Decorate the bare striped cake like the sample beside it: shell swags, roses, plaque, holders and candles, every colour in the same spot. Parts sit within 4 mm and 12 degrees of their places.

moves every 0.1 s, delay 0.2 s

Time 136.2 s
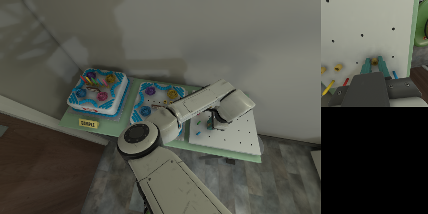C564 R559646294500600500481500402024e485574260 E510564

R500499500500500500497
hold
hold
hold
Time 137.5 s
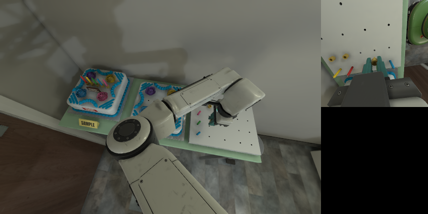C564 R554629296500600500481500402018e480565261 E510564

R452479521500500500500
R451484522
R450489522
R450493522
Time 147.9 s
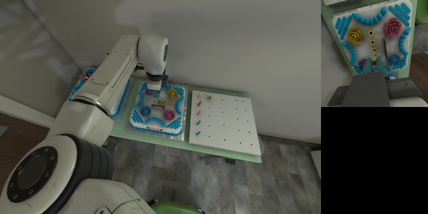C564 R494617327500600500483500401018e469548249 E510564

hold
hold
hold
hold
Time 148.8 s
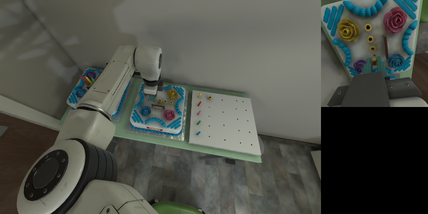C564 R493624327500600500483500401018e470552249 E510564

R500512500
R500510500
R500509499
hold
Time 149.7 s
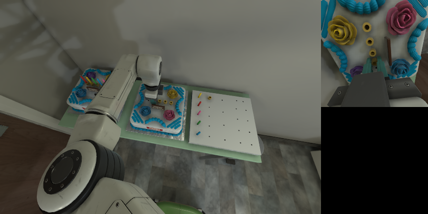C564 R493630327500600500483500401018e472555249 E510564

hold
hold
hold
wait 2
R500499499
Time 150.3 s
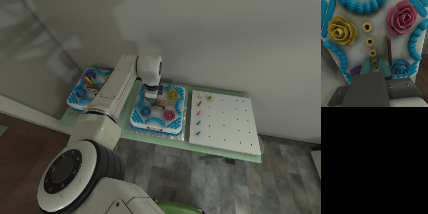C564 R493630327500600500483500401025e472555249 E510564

R500497499
R500494500
R500486500
R501478500e495486500
R505475501
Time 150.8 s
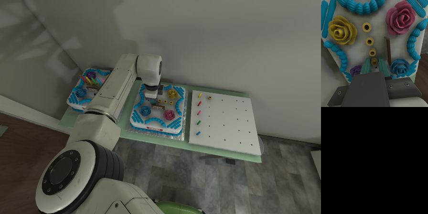C564 R493629327500600500483500401025e471554249 E510564

R513478502
R528484504
R541489505
R550495506e515499522
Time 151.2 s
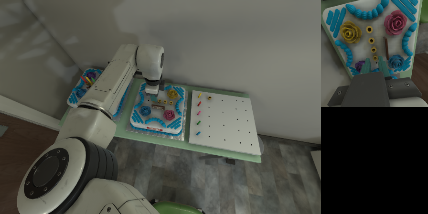C564 R492623325500600500481500402025e464553249 E510564

R554498507e518500524
R555500507e522502526
R555503507e525505526
R555505507e528505527
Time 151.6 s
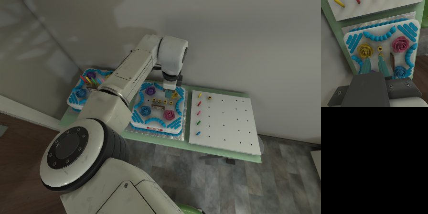C564 R512621327500600500481500402025e471553258 E510564

R556507508e530506526
R555508508e532506525
R554510507e535507524
R554512507e537508522
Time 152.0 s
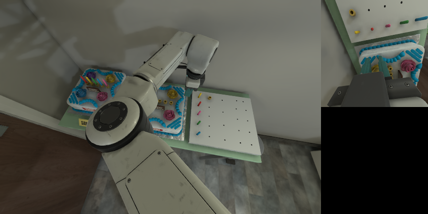C564 R535624330500600500481500402025e484556269 E510564

R553515507e539508521
R548518506
R540521505
R526521503
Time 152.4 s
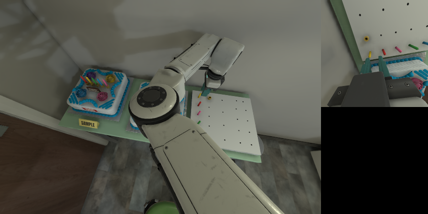C564 R558629333500600499481499402025e500559278 E510564

R512518502
R503511501
R501505500
hold
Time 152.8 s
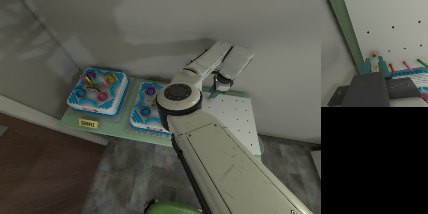C564 R567637334500600499481499402025e507563279 E510564

hold
hold
R500505500
R500511500
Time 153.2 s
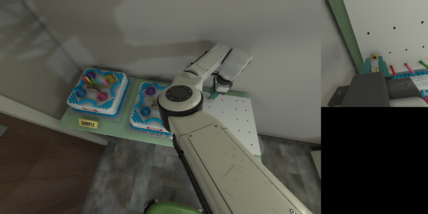C564 R567638334500600500481500402025e507563279 E510564

R500517499
R500518499
R500513500
R500505500
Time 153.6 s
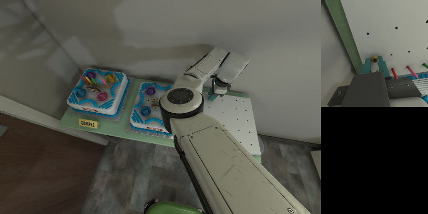C564 R567644334500600500481500402025e509566279 E510564

R500501500
hold
hold
hold
R500499499500500500497
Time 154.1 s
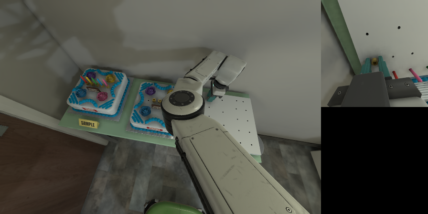C564 R567646334500600500481500402025e509567278 E510564

R500499499500500500496
R500500500
R500500500500500500497
hold
R500499500500500500497
hold
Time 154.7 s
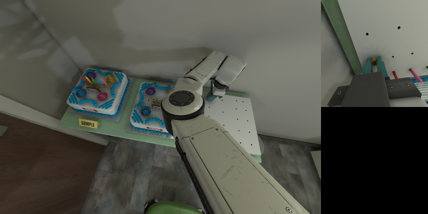C564 R567646334500600500481500402018e509567278 E510564

hold
R500497500
R500493500
R500487499
R500481499e494488503
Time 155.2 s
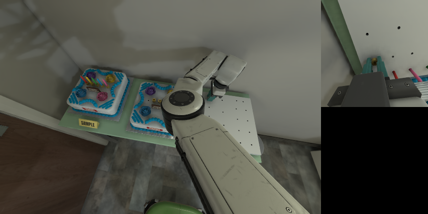C564 R567645334500600500481500402018e509566279 E510564

R496472500
R489464499
R479461498
R468463496
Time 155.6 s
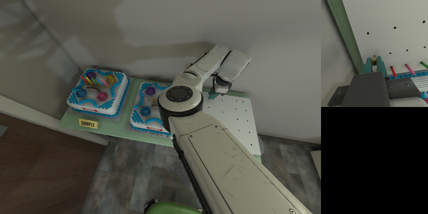C564 R566636334500600500481500402018e505561279 E510564

R459468496e465483488
R453475495e463485484
R450481495e464489480
R449486494e466492478
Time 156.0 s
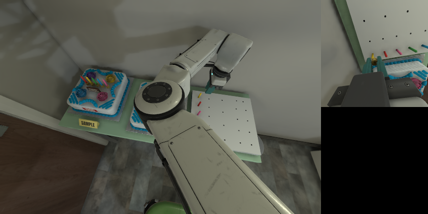C564 R552622333500600500481500402018e491554275 E510564

R448489494e468493477
R447492494e470494476
R446494494e473495476
R446497494e475496475
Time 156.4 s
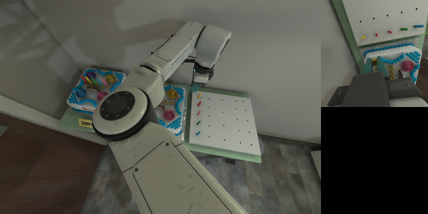C564 R530616331500600500481500402018e477551265 E510564

R446500494e477497475
R447501494
R447504494
R447506494
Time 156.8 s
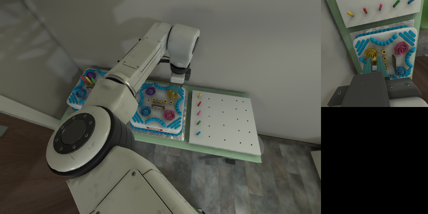C564 R508615329500600500481500402018e467550255 E510564

R451510495
R459513496e492502486
R471515497
R483514497
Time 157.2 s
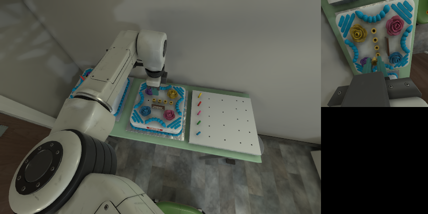C564 R492615329500600500483500401018e469548249 E510564

R493512499
hold
hold
R501500500
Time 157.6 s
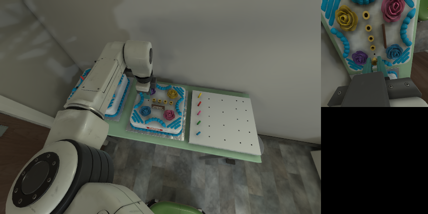C564 R480624326500600500481500402018e462553246 E510564

hold
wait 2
R500504500
R500510500
R500513500
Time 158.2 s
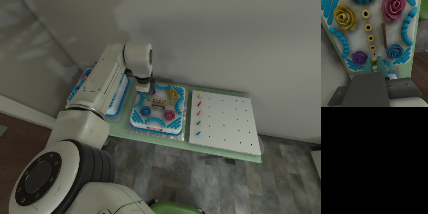C564 R480624326500600500481500402018e462553246 E510564

R501513500
R500513499
R500513499
R500511500
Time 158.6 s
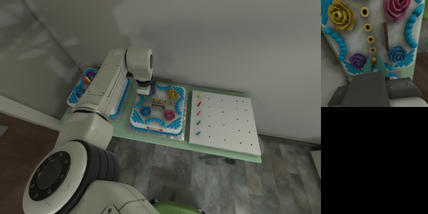C564 R481630326500600500481500402018e464557246 E510564

R500508500
R500505500
hold
hold
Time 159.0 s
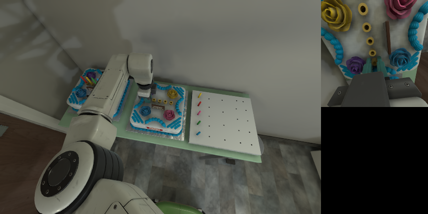C564 R480634326500600500481500402018e464559246 E510564

hold
hold
R500500500500500500507
hold
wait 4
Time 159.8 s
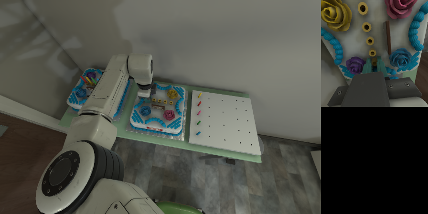C564 R480634326500600500481500402022e465559247 E510564

R500498499
R500496499
R500490500
R500481500e495488500
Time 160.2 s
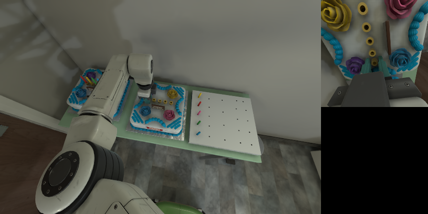C564 R480633326500600500481500402025e464558246 E510564

R503476500
R508476498
R520480495
R534484492
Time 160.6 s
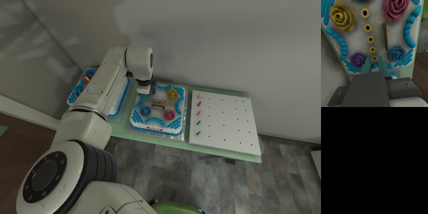C564 R487621328500600500483500401025e469550248 E510564

R545490490e502498504
R552494489e505500507
R554498488e507503509
R555501487e510506512
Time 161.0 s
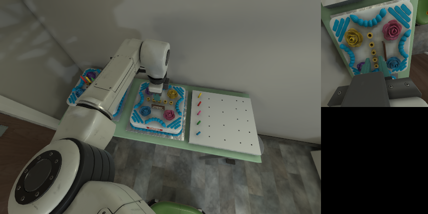C564 R504617324500600500483500401025e470549249 E510564

R554503487e512508514
R554504488e515508516
R554506488e518510518
R554508488e521512519
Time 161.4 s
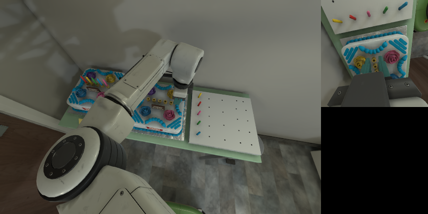C564 R521621316500600500481500402025e468556253 E510564

R551512488e522512519
R544513490
R533515492
R519515496
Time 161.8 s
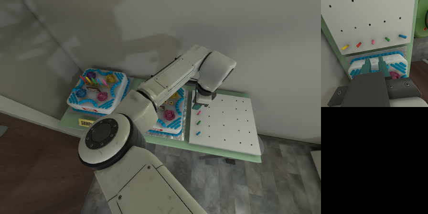C564 R542626311500600500481500402025e477560261 E510564

R508512498
R502506499
R500502500
hold
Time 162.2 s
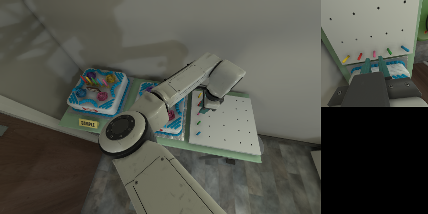C564 R547631310500600500481500402025e480564262 E510564

hold
hold
R500503500500500500492
R500508500
R500517500
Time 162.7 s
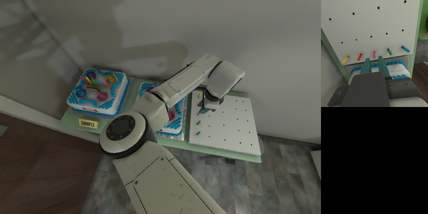C564 R547631310500600500481500402025e480564262 E510564

R500522500
R500522499
R500517500
R500510500
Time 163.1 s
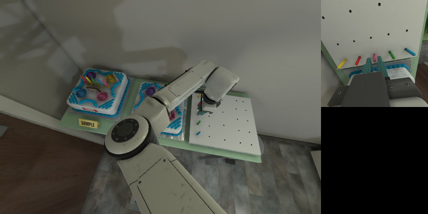C564 R547639310500600500481500402017e482568261 E510564

R500504500
hold
hold
hold
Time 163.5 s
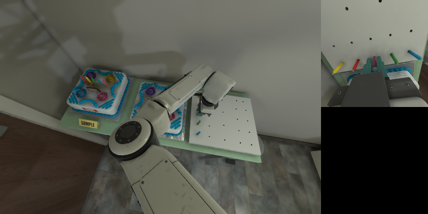C564 R547642310500600500481500402017e482569261 E510564

R500499500501500500492
hold
R500499500500500500500
hold
hold
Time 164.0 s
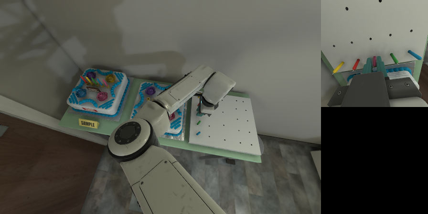C564 R547642310500600500481500402009e482569260 E510564

hold
R500499500
R500497499
R500492499
R500486500
R498478501e495487504
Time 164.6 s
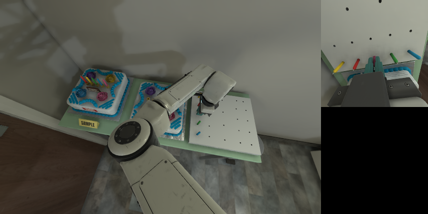C564 R547640310500600500481500402009e482569260 E510564

R494471501e491482503
R485466504
R473464507
R463465510
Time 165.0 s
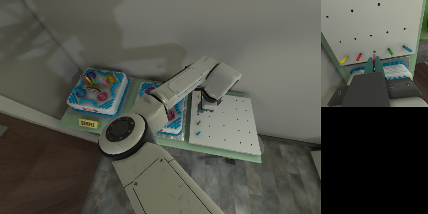C564 R550626315500600500483500401009e485559264 E510564

R456469511
R454475512
R453479512
R456485511e485484488
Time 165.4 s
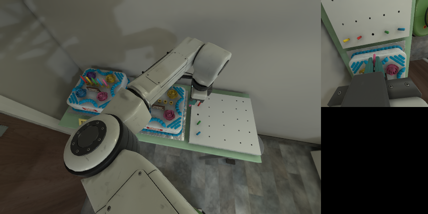C564 R530618315500600500481500402009e472556258 E510564

R462493510
R473501507
R485508504
R494509501
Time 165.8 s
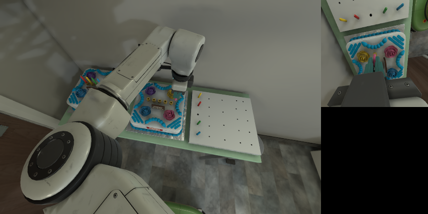C564 R512613320500600500481500402009e465550252 E510564

R498506500
hold
hold
hold
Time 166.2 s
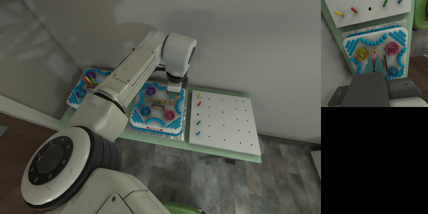C564 R510616320500600500481500402009e465552251 E510564

hold
R501504500
R500508500
R500511500
R500512499
R500513499
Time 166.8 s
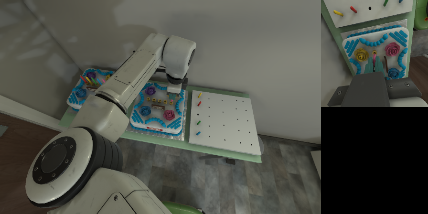C564 R510618320500600500481500402009e465553251 E510564

R500511500
R500509500
R500507500
R500505500
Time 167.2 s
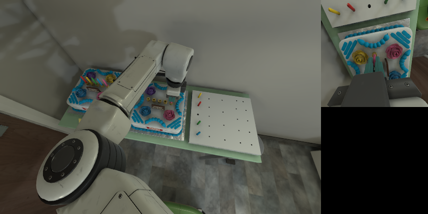C564 R510623320500600500481500402009e466556251 E510564

hold
hold
hold
R500500500500500500508
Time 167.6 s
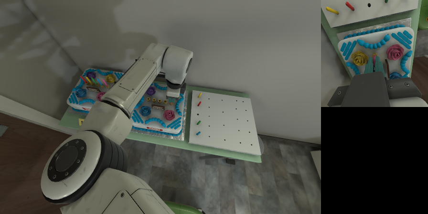C564 R510624320500600500481500402009e466557250 E510564

hold
hold
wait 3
R500499499
R500497499
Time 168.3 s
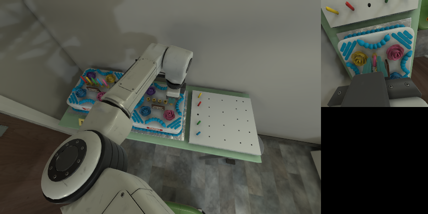C564 R515621323500600500483500401017e473553253 E510564

R500494500
R500486500
R501479500
R501476498e496485502
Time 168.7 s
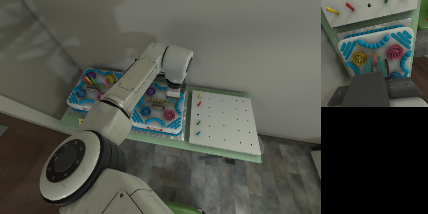C564 R510623320500600500481500402017e466556250 E510564

R504478495
R511484487
R519492479
R527501470
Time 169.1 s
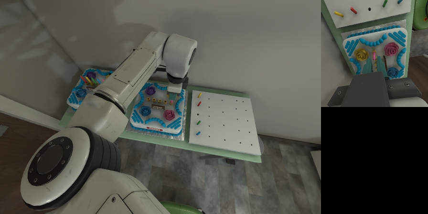C564 R511614319500600500481500402017e464551250 E510564

R532507463
R535511461
R535514461e502513496
R534517461
